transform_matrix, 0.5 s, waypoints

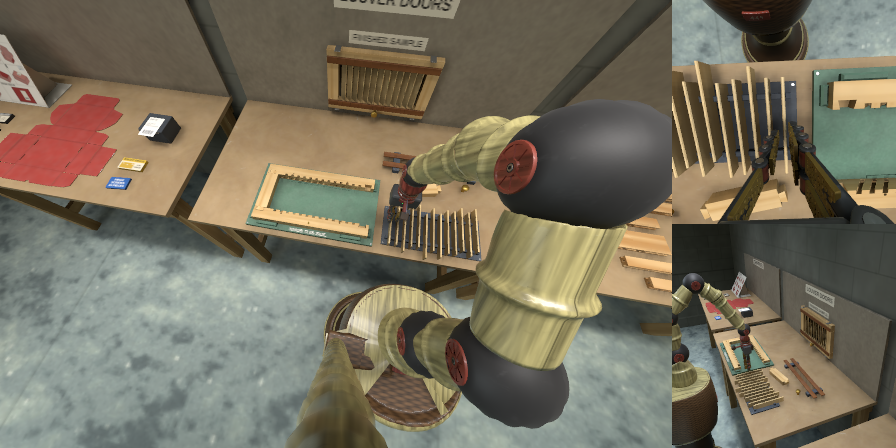R 440 54 77, 0 0 -100, 0 100 0, 15. Base. Head 11 66. Camera 34 203 847, 40 7 -91, 19 -98 0
matrix: -1.000 -0.002 0.003 0.440 -0.002 1.000 0.000 0.054 -0.003 0.000 -1.000 0.077; gripper: 0.015
base: 0.000 0.000 0.000
head: 0.187 1.150

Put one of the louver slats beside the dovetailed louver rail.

matrix: -1.000 -0.002 0.002 0.441 -0.002 1.000 0.000 0.055 -0.002 0.000 -1.000 0.049
